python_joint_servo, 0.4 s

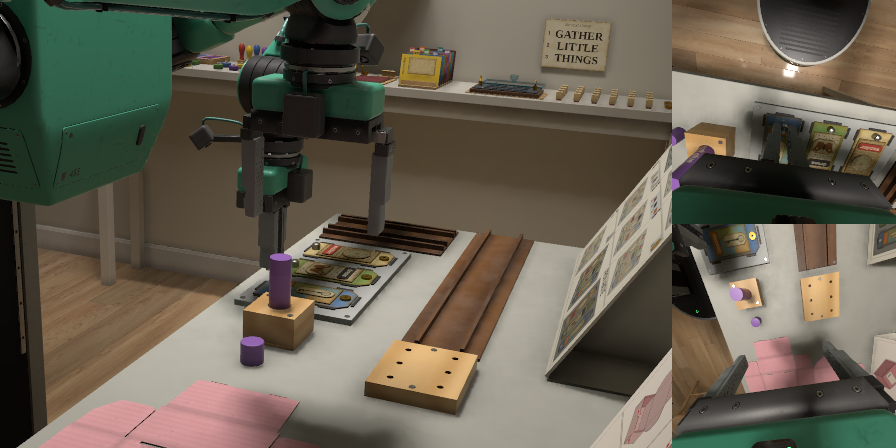R joints 122 53 -114 107 -72 86 -41, 552 -291 175, 0 0 -100, 100 0 0, 110. L joints 115 1 -116 109 109 -59 96, 421 -81 46, 0 0 -100, 1 100 0, 10. Torso joints 520. Base. Camera 814 -1004 393, -31 91 -29, 94 33 5
right.servo_j([2.125, 0.921, -1.998, 1.866, -1.255, 1.505, -0.708])
right.gripper.move(0.110)
left.servo_j([2.014, 0.025, -2.032, 1.906, 1.895, -1.033, 1.679])
left.gripper.move(0.010)
torso.move(0.520)
base.move(0.000, 0.000, 0.000)

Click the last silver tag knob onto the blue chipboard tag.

left.servo_j([1.996, 0.012, -2.047, 1.903, 1.873, -1.018, 1.694])
left.gripper.move(0.000)
